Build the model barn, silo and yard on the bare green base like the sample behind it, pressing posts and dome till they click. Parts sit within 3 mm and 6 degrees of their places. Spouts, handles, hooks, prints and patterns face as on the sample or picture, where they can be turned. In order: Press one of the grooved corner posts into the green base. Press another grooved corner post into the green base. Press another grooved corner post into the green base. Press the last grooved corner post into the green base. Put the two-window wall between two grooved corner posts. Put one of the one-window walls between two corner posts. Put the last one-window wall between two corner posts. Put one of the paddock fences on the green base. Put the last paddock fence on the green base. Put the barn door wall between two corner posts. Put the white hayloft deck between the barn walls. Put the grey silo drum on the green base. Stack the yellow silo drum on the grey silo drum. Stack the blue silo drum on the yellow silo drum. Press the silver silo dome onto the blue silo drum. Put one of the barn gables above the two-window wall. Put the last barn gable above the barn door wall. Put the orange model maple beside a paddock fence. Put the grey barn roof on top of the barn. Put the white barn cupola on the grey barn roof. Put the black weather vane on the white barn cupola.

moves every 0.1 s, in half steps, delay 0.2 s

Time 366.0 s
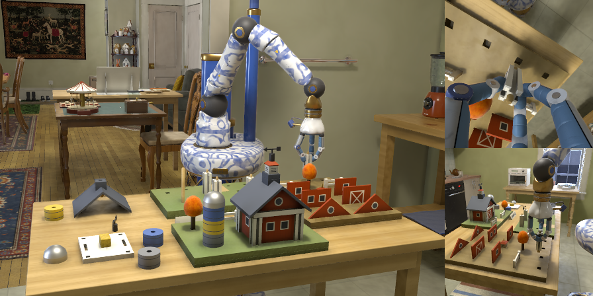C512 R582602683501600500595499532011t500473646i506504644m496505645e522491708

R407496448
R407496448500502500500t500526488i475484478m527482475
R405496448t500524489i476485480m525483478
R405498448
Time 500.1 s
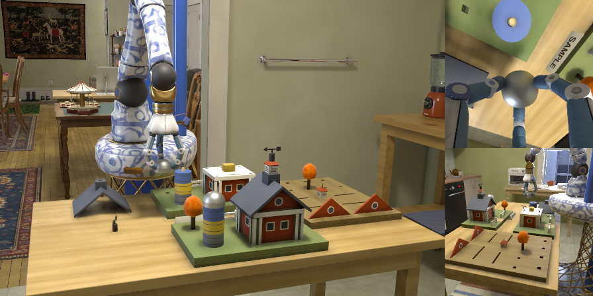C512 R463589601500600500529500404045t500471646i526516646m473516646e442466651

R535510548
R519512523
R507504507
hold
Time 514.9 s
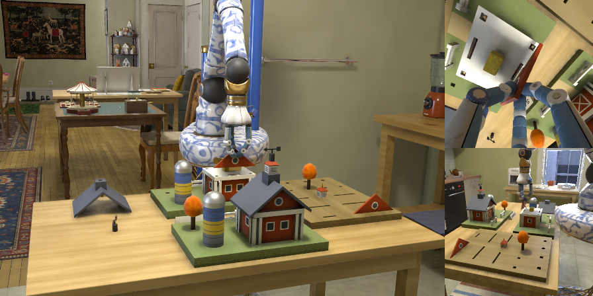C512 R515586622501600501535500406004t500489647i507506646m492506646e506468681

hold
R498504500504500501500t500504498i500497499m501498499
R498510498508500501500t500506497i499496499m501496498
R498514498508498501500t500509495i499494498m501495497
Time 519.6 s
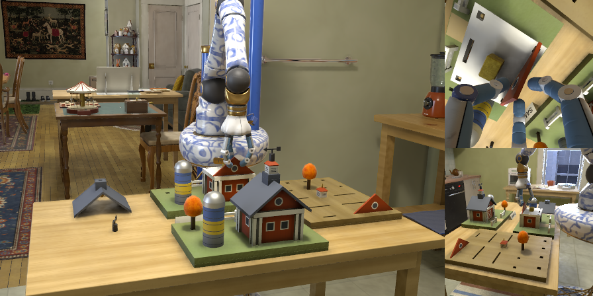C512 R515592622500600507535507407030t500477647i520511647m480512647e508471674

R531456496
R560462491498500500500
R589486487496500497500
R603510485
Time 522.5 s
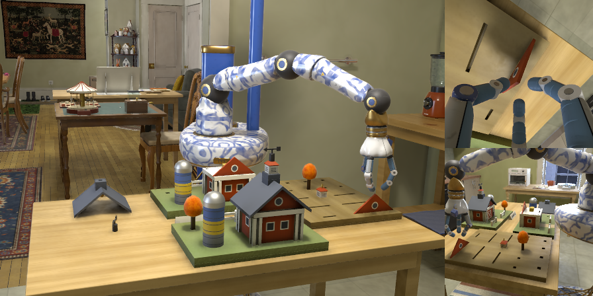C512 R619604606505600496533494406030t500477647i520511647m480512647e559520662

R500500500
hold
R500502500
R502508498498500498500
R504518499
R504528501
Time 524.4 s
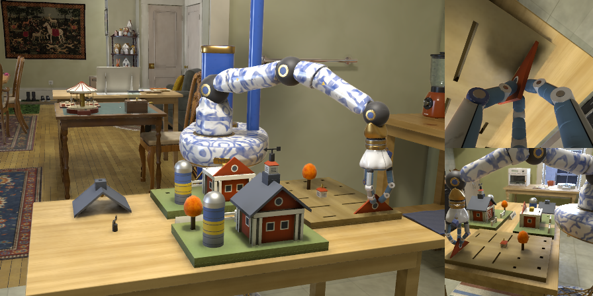C512 R620614606506600495533493406012t500489648i513508648m487508648e560525661

Rt500513494i488489494m512489494
Rt500516492i488487492m511487492
Rt500518490i489486490m510486490
Rt500521488i491486491m508486491
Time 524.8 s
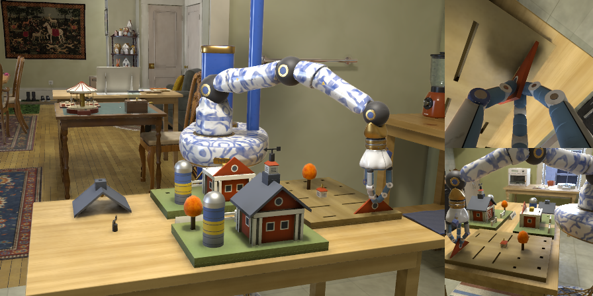C512 R620614606506600495533493406003t500489648i507506648m494506648e560525661

hold
hold
R500498500t500504498i501498499m499498499
R500492500t500507497i501497498m499497499
R500478500t500510495i501495497m499495498
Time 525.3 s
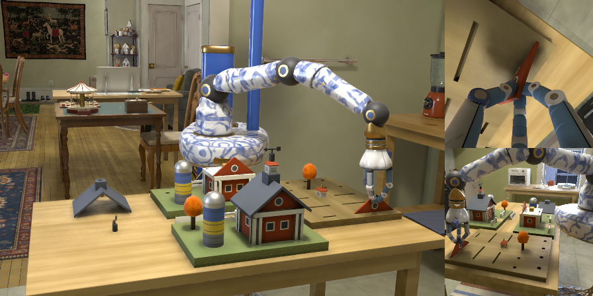C512 R620614606506600495533494406003t500489648i507505648m493506647e560525661

R494466501t500513493i500493496m500493497
R468454509t500515491i499490496m500490496
R439450519t500517490i499488497m501488497
R415450528
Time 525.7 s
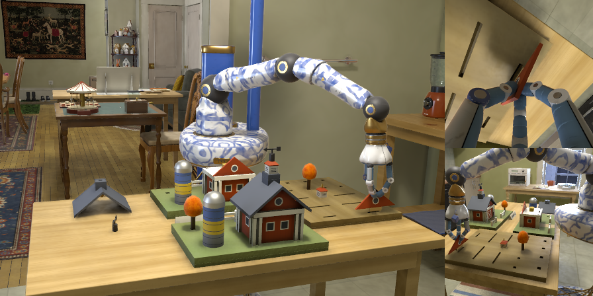C512 R620610606506600495533493406004t500489648i508506646m493506647e559522661

R405456530
R398460532
R398460532
R398458533
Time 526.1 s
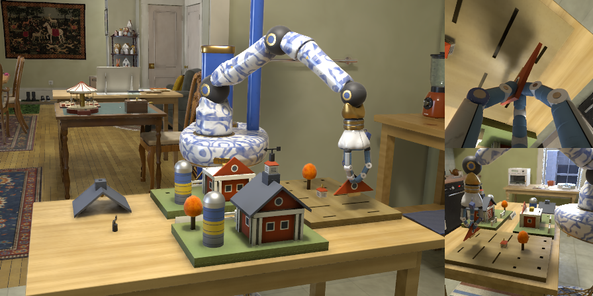C512 R602599612507600494533493406004t500489647i508506646m493506647e550500666

R400458534
R400460532
R400460532502498502500
R398460532
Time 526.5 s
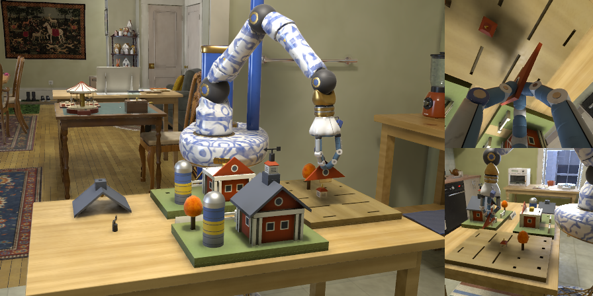C512 R581591619507600494533492406004t500489647i508506646m493506647e536483672

R398460533
R400460532504500501500
R400458532
R398458532
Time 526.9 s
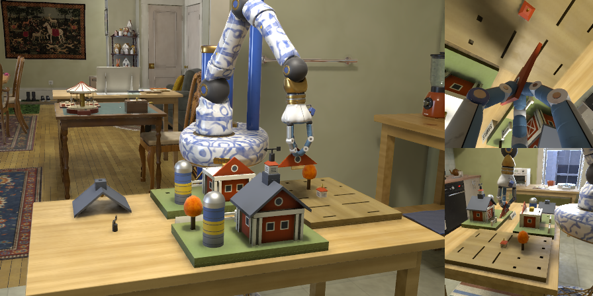C512 R560583626507600495534493406004t500489647i508506646m493506647e522472681

R398460532
R398470532502498502500
R398482532
R396498533
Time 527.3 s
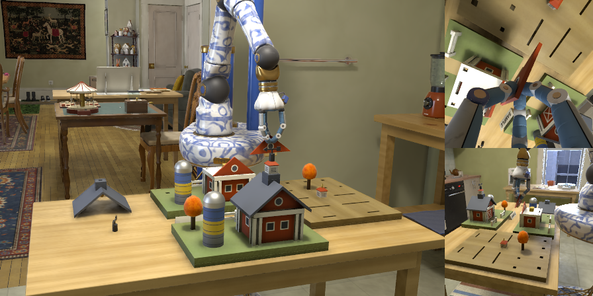C512 R540575633508600495534493406004t500489647i508506646m493506647e509464693

R396516533502500502500
R398532532
R407540529
R432546520
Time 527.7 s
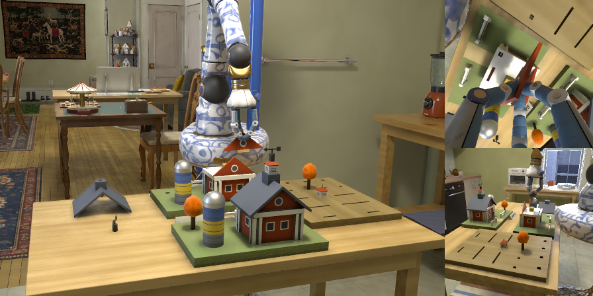C512 R518576640507600496535493406004t500489647i508506646m493506647e500462703

R462544511
R485530504
hold
R498500500500500502500
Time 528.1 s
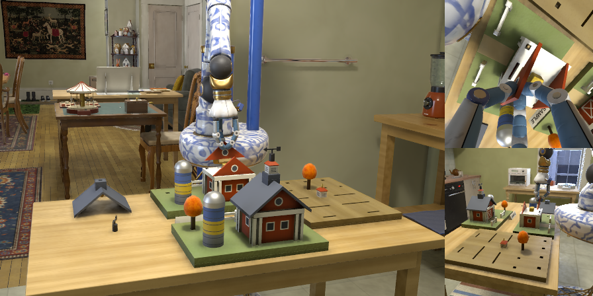C512 R507585644507600496535494406004t500489647i508506646m493506647e499462701

hold
hold
R502502498506500503500
R502506498511500508500
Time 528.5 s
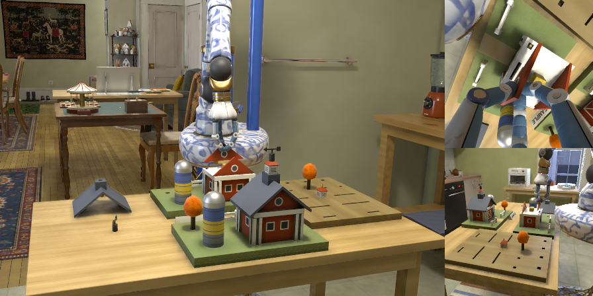C512 R506586644506600496535494406004t500489647i508506646m493506647e499462700

R503508496513500508500
R502506498513500508500
R500502500509500505500
hold
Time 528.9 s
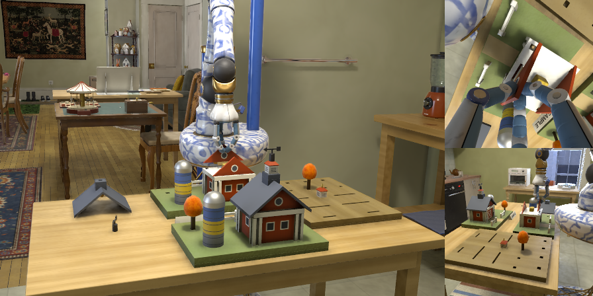C512 R507587644502600504535503406004t500489647i508506646m493506647e501463696

hold
hold
hold
hold
R502500502
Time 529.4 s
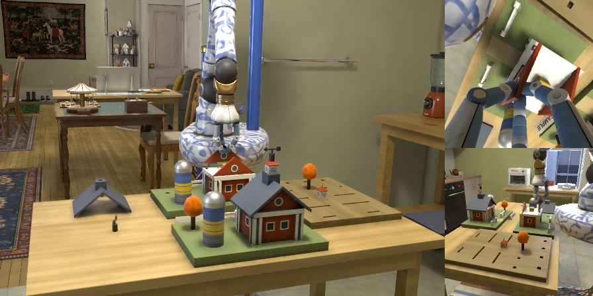C512 R506587644500600506535506406004t500489647i508506646m493506647e502464693

hold
hold
hold
R498506500
R498512500500500498500
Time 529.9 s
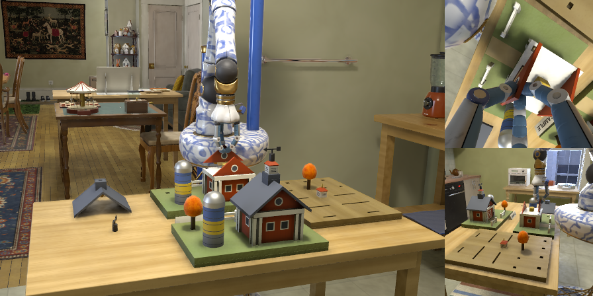C512 R507587644500600506535506406004t500489647i508506646m493506647e502464694

R498518500
R500518500
R500512500
hold
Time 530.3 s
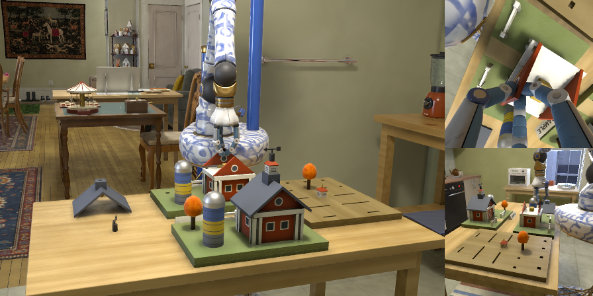C512 R506590644501600507535506406004t500489647i508506646m493506647e502464691

hold
hold
R500512498
R500520498
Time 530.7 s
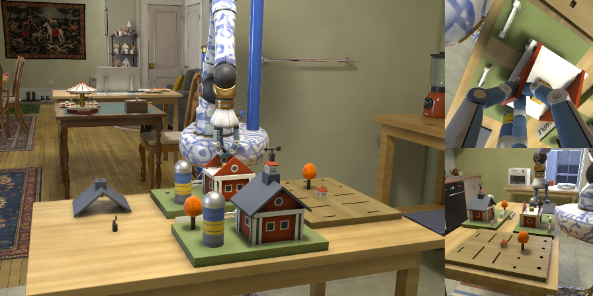C512 R506591644501600507535506406004t500489647i508506646m493506647e503464690

R500514498
R500504500t500504499i499498501m500498500
R500504500t500507498i499497501m500497500
Rt500510497i499495501m500495500
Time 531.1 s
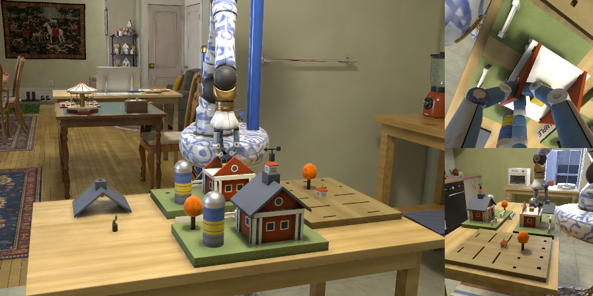C512 R506592644501600507535506406003t500489647i507506646m493506646e503465689

Rt500513495i498493500m500493500
Rt500516493i498491498m500491499
Rt500503496i509500500m491500500
R500504500t500489497i511502500m489502500
Ri511502500m489502500
Rt500489497i510504499m490504499
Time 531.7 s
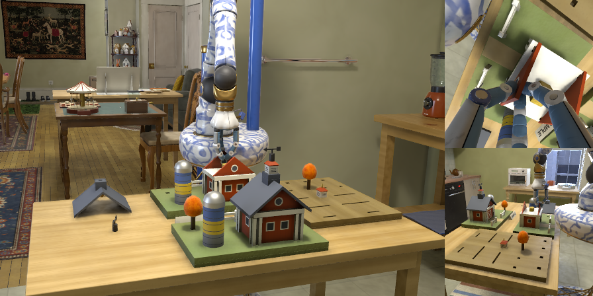C512 R507592644501600507535506406005t500489648i508506648m492506647e503465689

Rt500490500i506505499m495505499
Rt500496502i502503500m498503500
Rt500501502i500502500
hold
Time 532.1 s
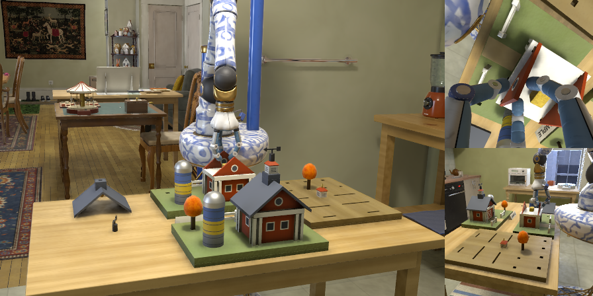C512 R507593644501600507535506406030t500475645i520510647m480510647e503465688

Ri499500499
Rt500501500
Rt500501500
hold
hold
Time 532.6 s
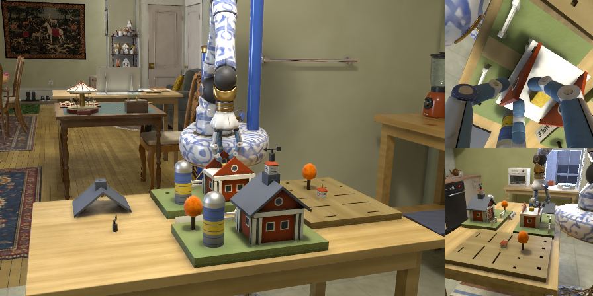C512 R507593644501600507535506406030t500477647i519511647m480511647e503465688

R500490500t500495500i505503500m496503500
R500478500t500489500i510506500m491506500
R500464500t500484500i514508500m487508500
R506456501
R529454506t500494500
R557460514498500500500
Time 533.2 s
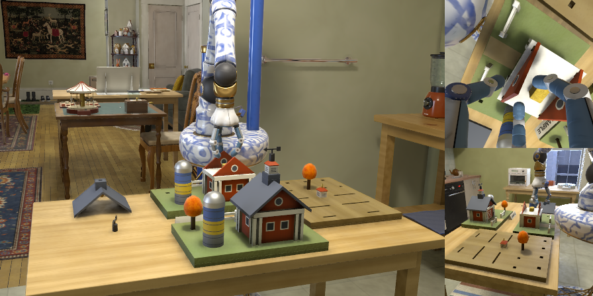C512 R507588644501600507535506406049t500467647i528516647m472516647e502464692

R582480520
R595504526498500500500
R601518527
R603524527498500500500
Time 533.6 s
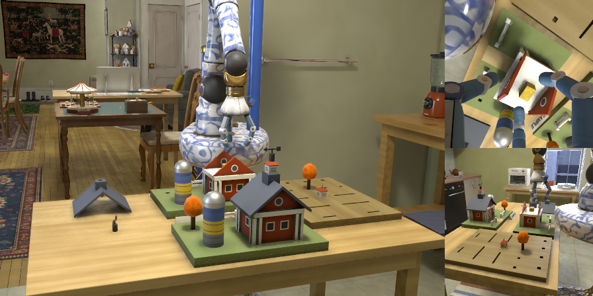C512 R517581646501600505535505406062t500461647i534520647m466520647e502462700

R603524529
R603524529498500498500e549510483
R601526529498500498500
R603526527
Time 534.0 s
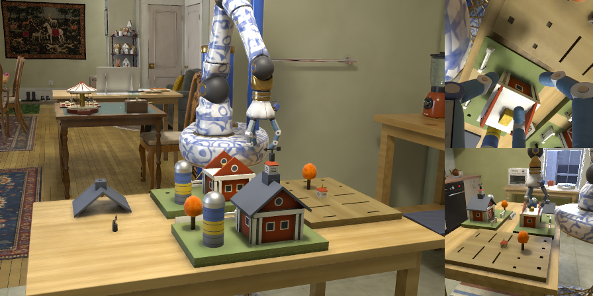C512 R538585652499600504535504406063t500461647i534520647m466520647e508464696

R601526527498500498500
R601524527496500497500
R601524529
R595526528
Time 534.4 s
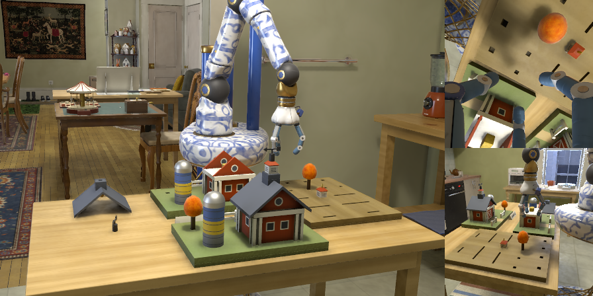C512 R559590657499600502535503406063t500461647i534520647m466520647e520467693

R570530520
R541532510498498498500
R518522505
hold
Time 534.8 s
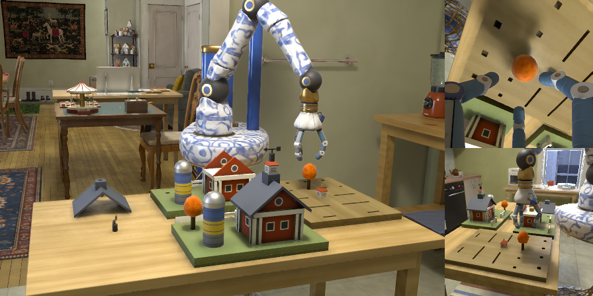C512 R577596662499600501535501406063t500461647i534520647m466520647e532472691

R500500500
hold
hold
hold
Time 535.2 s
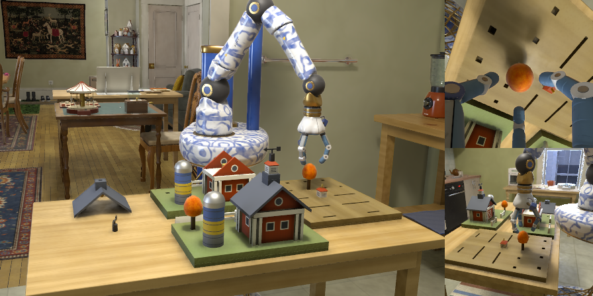C512 R580598663500600500535500406063t500461647i534520647m466520647e535474690

R502510500
R504524501
R504534501
R500538500
R498536500
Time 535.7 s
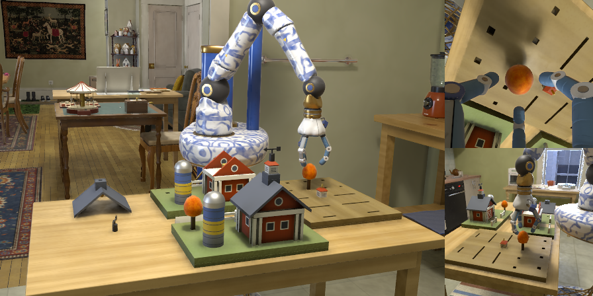C512 R580601663500600500535500406063t500461647i534520647m466520647e537475689

R500532500
R500518500
hold
hold
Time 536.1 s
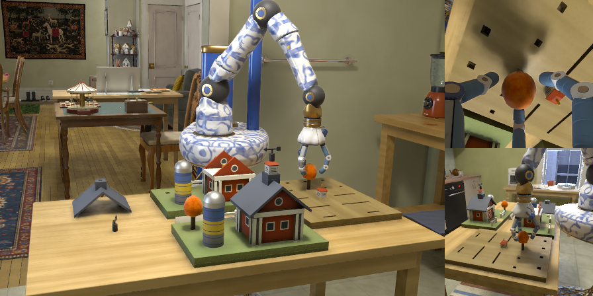C512 R580608663500600501535500406063t500461647i534520647m466520647e541479686

hold
R500500500t500503500i498498500m503498500
Rt500505500i496497500m505497500
Rt500505500i496497500
Rt500505500i495498500m505497500
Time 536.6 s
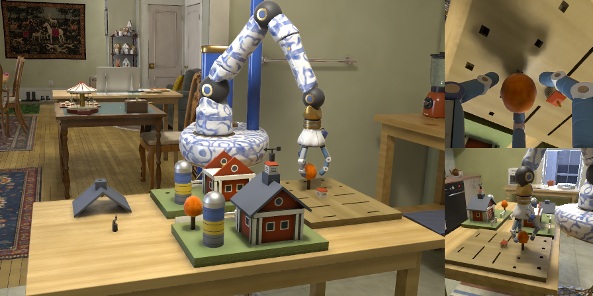C512 R580609663500600500535500406062t500461647i534520647m467519647e541479686

Rt500505500i495498500m505497500
Rt500505500i495498500m505497500
Rt500505500i496497500m502498500
Rt500507498i491494497m510494496
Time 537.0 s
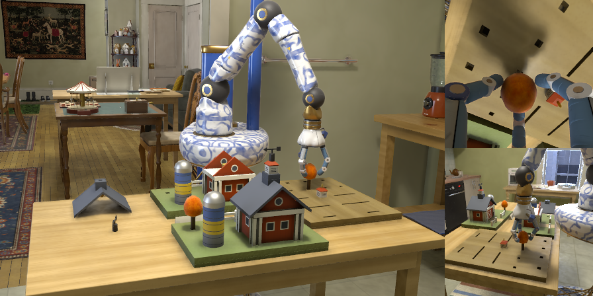C512 R580609663500600500535500406049t500468647i528517647m473516647e541479686

Rt500520491i475485487m527485486
Rt500532483i462478474m539477472
Rt500534481i460477470m541476469
Ri460477471m540477470
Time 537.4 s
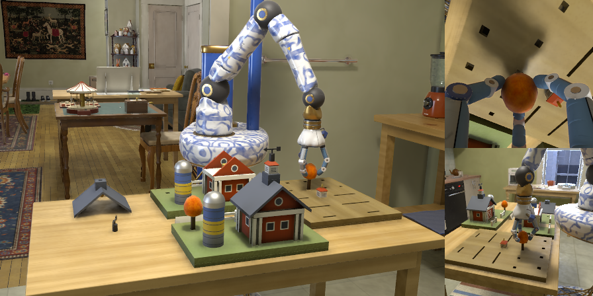C512 R580609663500600500535500406043t500471646i526515646m475515646e541479686

R500500500t500532482
Rt500531483
Ri461476471
hold
R500500500
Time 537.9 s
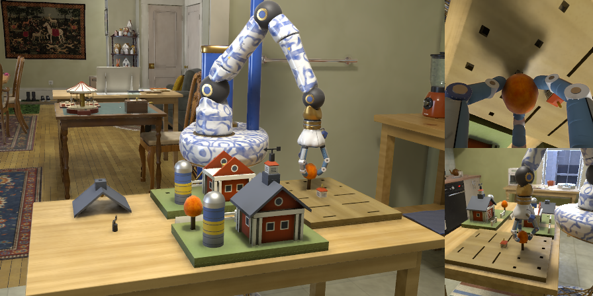C512 R580609663500600500535500406042t500472645i526516646m475515646e542479686

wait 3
R500496500
R500492500
R500476500
R496458499
R479440493
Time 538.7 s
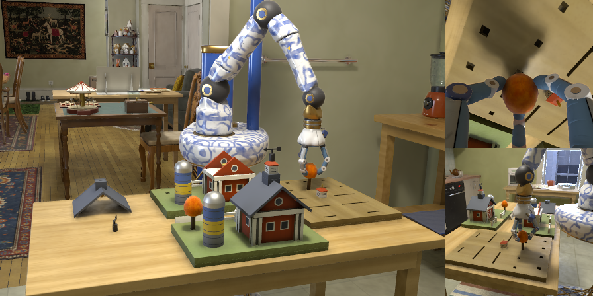C512 R580608663500600500535500406042t500472645i526516646m475515646e541479686

R456430481
R434434470
R416444465
R411450463
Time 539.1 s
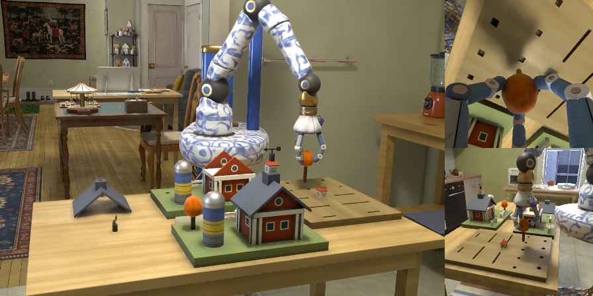C512 R574596660501600500535500406042t500472645i526516646m475515646e532472690

R409450460
R407450460
R407450462
R409450462
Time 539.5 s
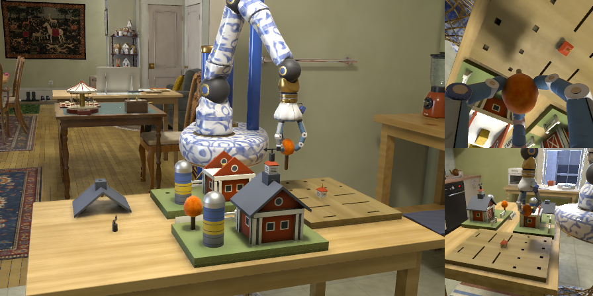C512 R556585653501600500535500406042t500472645i526516646m475515646e517466694

R409450460500502500500
R409452460
R407452462m541478470
R406450466498500502500
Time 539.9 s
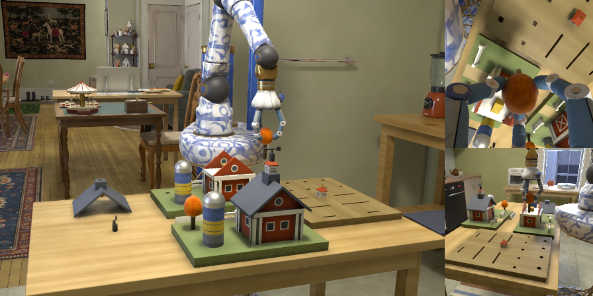C512 R537575645502600501535500406042t500472645i526516646m475515646e506462700

R403450470
R400456477
R397466483
R400498491
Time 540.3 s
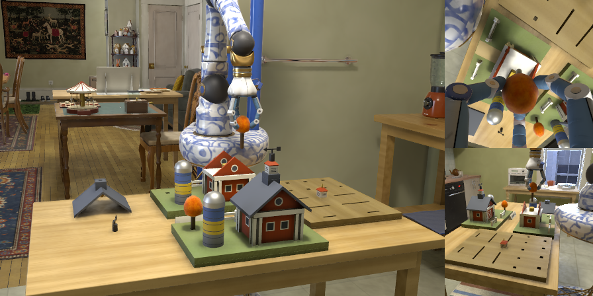C512 R517565639503600500535499406042t500472645i526516646m475515646e498461706

R403534498
R407558500
R411568501
R413570503
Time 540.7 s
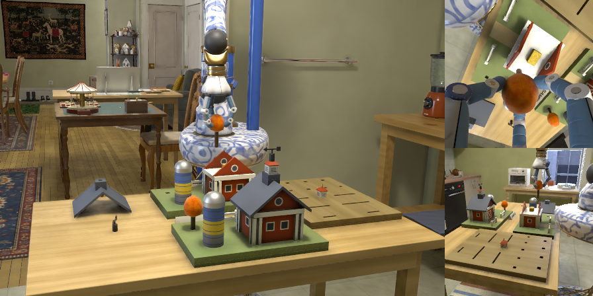C512 R497567638503600500535499406042t500472645i526516646m475515646e496461708

R412572505
R412570505
R412572505500500500500e498522419
R415572504
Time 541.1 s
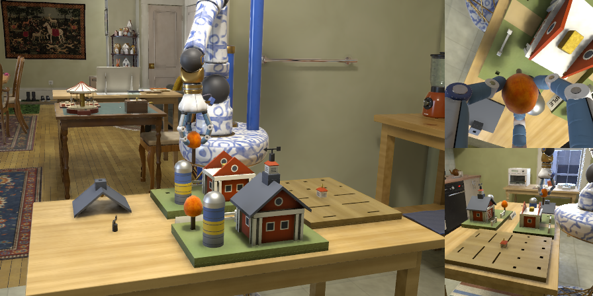C512 R480581639503600500535499406042t500472645i526516646m475515646e496462697

R421572504
R445564504
R471554504
R490530501
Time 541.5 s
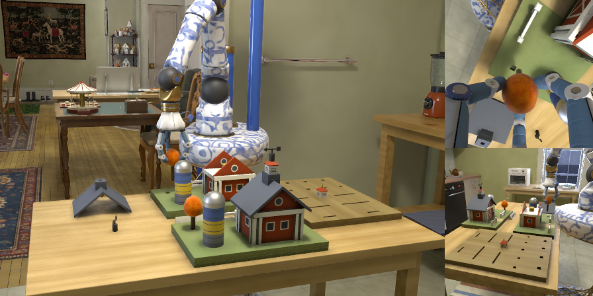C512 R463596640504600500535499406042t500472645i526516646m475515646e493468680

hold
R500500500
hold
R500502500
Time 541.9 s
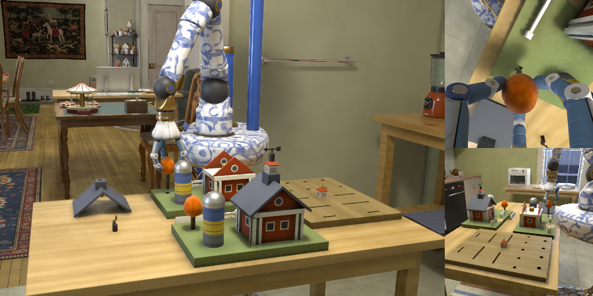C512 R461601640503600500535498406042t500472645i526516646m475515646e490471673

R500508500500500502500
R500516500
R502522500t500531484i459477471
R500520500
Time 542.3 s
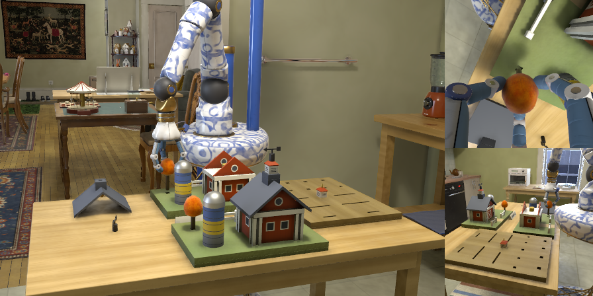C512 R461603640503600500535499406042t500472645i526516646m475515646e490472673

R500512500
hold
hold
R500512500
R500520500
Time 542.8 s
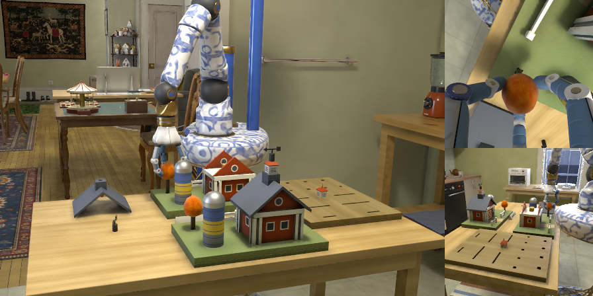C512 R461606640503600499535499406042t500472645i526516646m475515646e489473670

R500524500
R500524500
R500512500
R500502500t500531483i461476472m540476471
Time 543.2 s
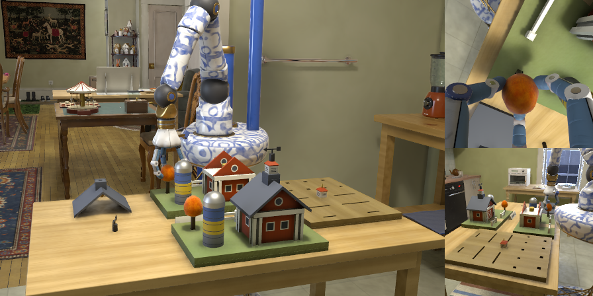C512 R461608640503600499535499406042t500472645i526516646m475515646e488475668

R500502500
hold
hold
Rt500492500i495497497m506496496
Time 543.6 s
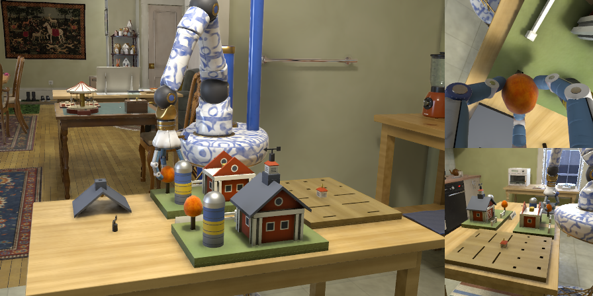C512 R461609640503600499535499406042t500472645i526516646m475515646e487475668

Rt500476500i513507499m488507499
Rt500476500i513508499
Rt500479499i514512500m487511500
Rt500498500i504504501m494504501
Rt500506501i498498501m500500501
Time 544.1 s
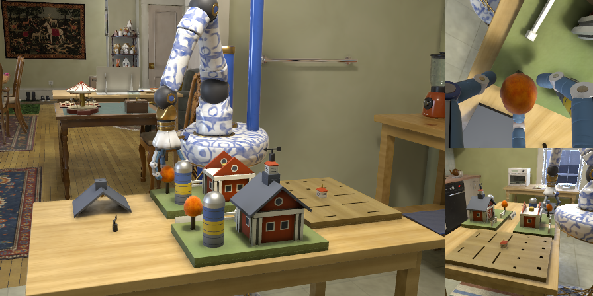C512 R461609640503600499535499406066t500453646i534520645m468519645e487475668

Ri495495501m503497501
Rm503497501
Ri497498501
hold
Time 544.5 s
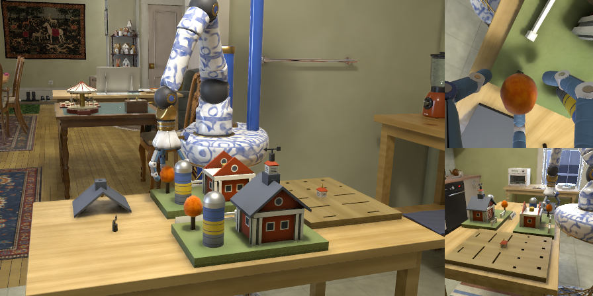C512 R461609640502600499535499406073t500452646i537522646m464522646e487475668

hold
hold
R500488500
R500472500
R500458500
